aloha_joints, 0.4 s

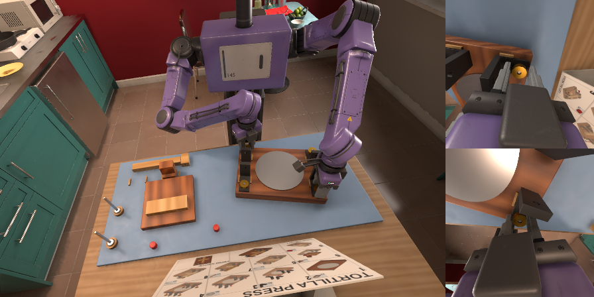R joints 55 17 119 110 -3 154 168, 403 -13 72, -1 0 -100, 41 -91 0, 29. L joints 128 8 16 79 -5 -62 117, 590 208 73, 0 0 -100, 99 -13 0, 39. Torso joints 768. Base. Camera 950 -41 709, -65 -8 -76, -1 100 -9
[2.241, 0.142, 0.272, 1.373, -0.088, -1.089, 2.034, 0.41, 0.960, 0.302, 2.080, 1.918, -0.061, 2.695, 2.924, 0.30, 0.768, 0.000, 0.000, 0.000]

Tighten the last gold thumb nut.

[2.245, 0.132, 0.258, 1.376, -0.069, -1.083, 2.109, 0.00, 0.961, 0.303, 2.078, 1.920, -0.060, 2.695, 2.922, 0.00, 0.768, 0.000, 0.000, 0.000]
